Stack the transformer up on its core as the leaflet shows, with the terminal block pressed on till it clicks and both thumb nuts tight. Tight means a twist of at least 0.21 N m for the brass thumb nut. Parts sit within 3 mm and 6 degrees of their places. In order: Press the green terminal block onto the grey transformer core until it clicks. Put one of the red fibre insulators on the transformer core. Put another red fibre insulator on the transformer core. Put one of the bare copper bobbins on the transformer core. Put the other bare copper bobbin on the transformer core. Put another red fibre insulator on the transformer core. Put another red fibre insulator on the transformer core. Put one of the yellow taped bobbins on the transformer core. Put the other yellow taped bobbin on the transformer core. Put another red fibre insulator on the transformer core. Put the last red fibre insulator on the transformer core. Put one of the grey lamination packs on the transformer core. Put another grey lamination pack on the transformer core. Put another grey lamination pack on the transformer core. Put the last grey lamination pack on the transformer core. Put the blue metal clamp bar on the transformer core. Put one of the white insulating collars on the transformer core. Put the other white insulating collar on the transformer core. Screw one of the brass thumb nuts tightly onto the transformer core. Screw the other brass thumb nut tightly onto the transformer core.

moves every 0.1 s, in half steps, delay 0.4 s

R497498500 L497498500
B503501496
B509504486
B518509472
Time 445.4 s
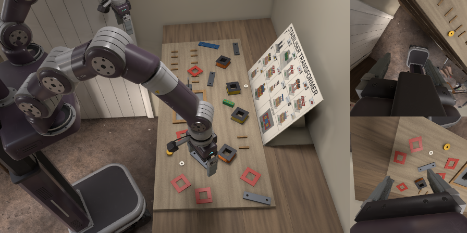C551 R505707369500600500448500586094e456600379 L426697545500600501552500414094e388592512

B528513458
B537516446
B543518436
B547520429
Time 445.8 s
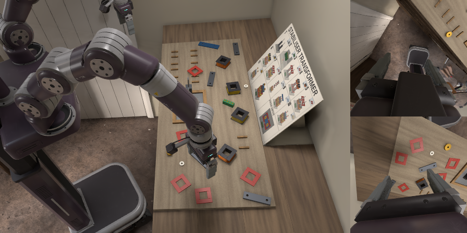C551 R504707366500600500451500587094e457600379 L430697545501600501549501413094e390592513

B550521425
B551521424
B549520426
B546519431
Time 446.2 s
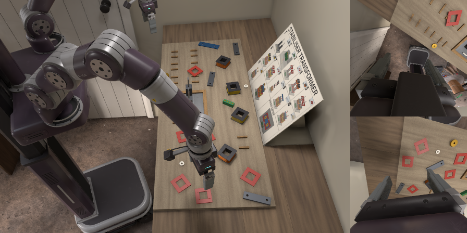C551 R504707359500600500464500593094e458600377 L455697546501600501537500407094e413592519

B541517439
B533515450
B524511463
B515507477
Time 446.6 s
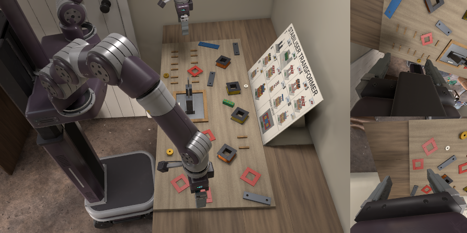C551 R500707345500600500485500599094e459600373 L494698538500600500515500401094e446592522

B507503490
hold
hold
hold
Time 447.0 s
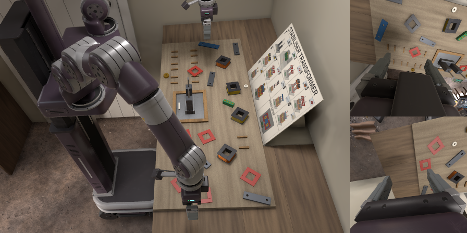C551 R496707336500600500501500600094e459600371 L520698528500600500499500400094e468591520

hold
hold
hold
hold
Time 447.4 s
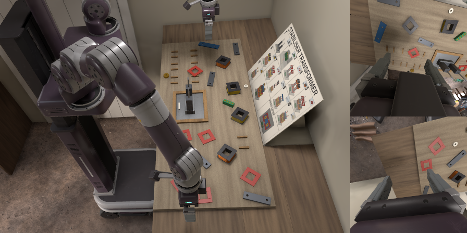C551 R494707336500600500502500600094e459600370 L521697527501600501498501400094e471591519

hold
R498504501 L497504502
R498518501e503522500 L498520501e503522500
R500534503e501538502 L498536501e502540499
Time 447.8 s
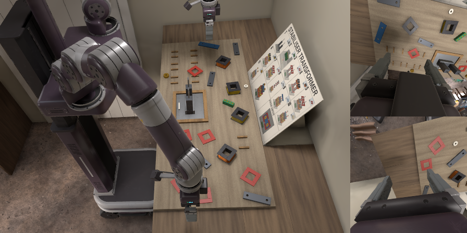C551 R495707336500600500502500600094e459600370 L522697527501600500498500400094e472592519

R498544501e500548500 L498546501e500548500
R498544501e502546499 L500544503e503546500
R497540502e502542499 L498540501e503544500
R497526502e500532503 L498526501e497532500
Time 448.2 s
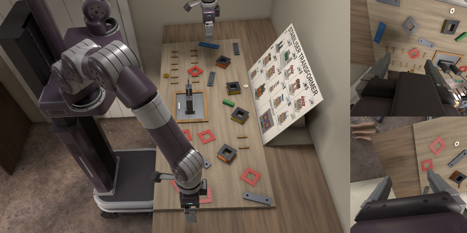C551 R495711336500600500502500600094e460602370 L521701527500600500498500400094e472593519

hold
hold
hold
hold
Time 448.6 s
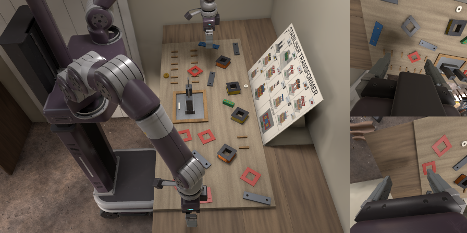C551 R495720336500600500502500600094e460611370 L522710527500600500498500400094e472603519

hold
L502504486500498500468
L505508469502494499500
R498498501 L511514450502484496500
L514516438502474493500
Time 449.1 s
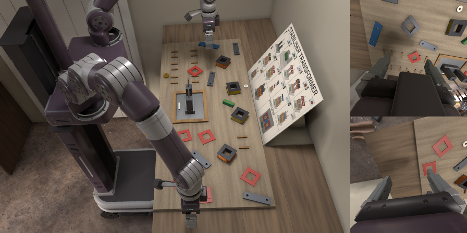C551 R495720336500600500502500600094e459613370 L522710527501600500498500400094e472605519

L516518434504468492500
L518518433503466490500
L518518433502466489500
L517516435502466489500
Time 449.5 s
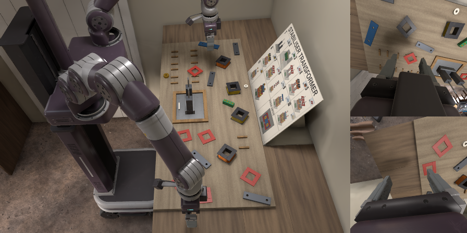C551 R495720336500600500502500600094e459613370 L523712521502600502504501400062e473606516

L517518435502466489500
L516518434502466489500
L516518434502466489500
L517516435501466487500
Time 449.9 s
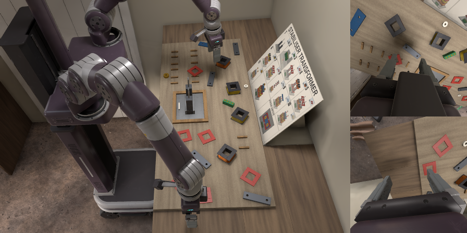C551 R495720336500600500502500600094e459613370 L527716508506600505525503403062e475609506

L517518435499466488500
L517518435498466487500
L517516435498466487500
L517516435498468487500
